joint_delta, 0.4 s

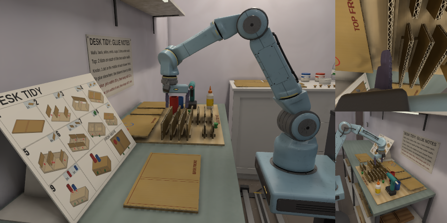R joints -13 23 -24 96 -7 70 39, 561 -34 969, 6 2 -100, -96 -28 -6, 72. Torso joints 404. Base. Camera 380 927 1205, 18 -95 -26, -98 -18 -3

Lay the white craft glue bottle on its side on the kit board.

R499500500500499500502500 B500451500
